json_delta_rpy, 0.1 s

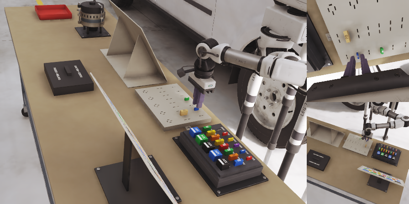R 561 11 34, -1 0 -100, 0 -100 0, 16. Base. Camera 1222 896 687, -40 -75 -52, -90 42 9

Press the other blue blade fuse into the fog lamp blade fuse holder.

{"arm": {"position": {"x": 0.4, "y": 0.2, "z": -0.2}}}
